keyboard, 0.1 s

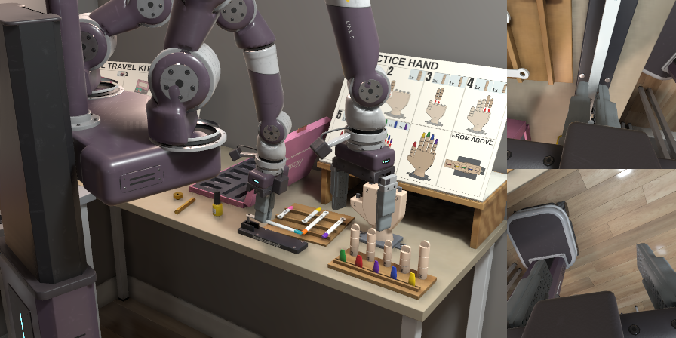R 182 482 1017, 0 100 0, 61 0 -80, 94. L 18 659 1374, -11 99 9, -61 0 -79, 9. Base. Camera 1494, 0 37 93, 100 1 0

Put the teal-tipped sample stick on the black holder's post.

L> f1 x9
